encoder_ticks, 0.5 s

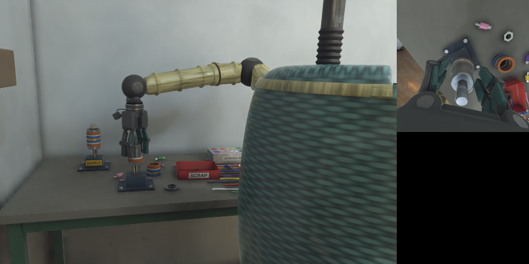R joints 115 44 69 109 106 81 -121, 706 -166 137, 0 1 -100, 0 -100 -1, 66. Torso joints 608. Base. Camera -58 634 433, 52 -83 -20, -85 -53 3
3354,2552,2830,3283,3252,2973,677,66,608,0,0,2048

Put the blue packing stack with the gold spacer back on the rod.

3411,2553,2867,3248,3314,3047,649,66,608,0,0,2048
